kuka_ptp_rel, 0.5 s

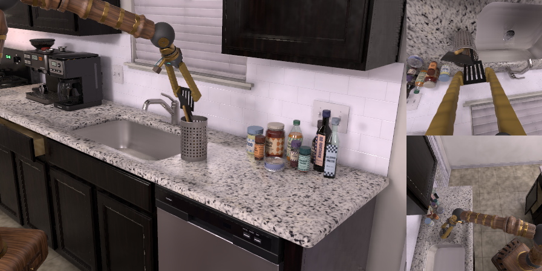R joints -31 12 99 32 44 -51, 702 548 288, 21 55 -81, -90 43 7, 74. Camera 981 -1225 684, -11 94 -31, 99 12 1

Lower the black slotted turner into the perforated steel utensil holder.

PTP_REL {A1 -0.02, A2 0.42, A3 1.22, A4 0.92, A5 -1.40, A6 -1.25}
GRIP(55.2)
